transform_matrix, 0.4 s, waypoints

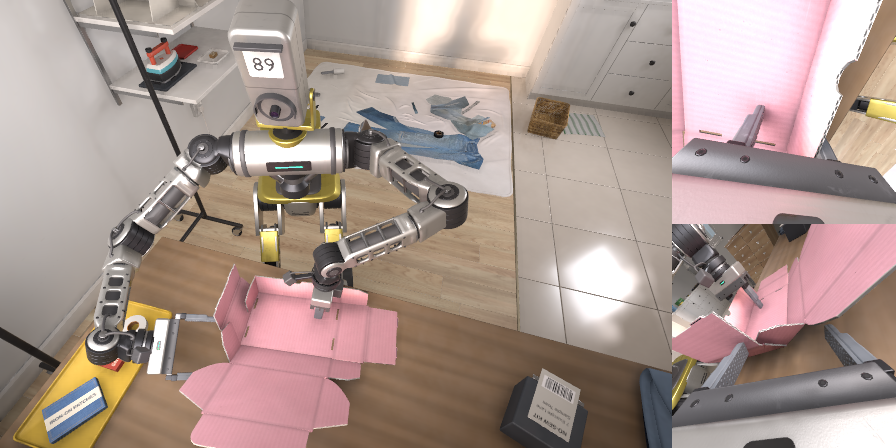R 516 -178 65, -9 92 -37, 94 -4 -34, 107. L 396 70 15, -2 -13 -99, -98 18 0, 53. Base. Camera 834 91 850, -65 3 -76, 5 100 0
right matrix: 0.329 0.940 -0.090 0.516 0.380 -0.044 0.924 -0.178 0.865 -0.339 -0.371 0.065; gripper: 0.107
left matrix: -0.184 -0.983 -0.020 0.396 -0.975 0.185 -0.127 0.070 0.129 -0.003 -0.992 0.015; gripper: 0.053
base: 0.000 0.000 0.000

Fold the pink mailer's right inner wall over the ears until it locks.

right matrix: 0.396 0.899 -0.187 0.506 0.332 0.050 0.942 -0.145 0.856 -0.435 -0.278 0.063
left matrix: -0.180 -0.982 -0.065 0.394 -0.975 0.186 -0.122 0.071 0.132 0.041 -0.990 -0.002; gripper: 0.054
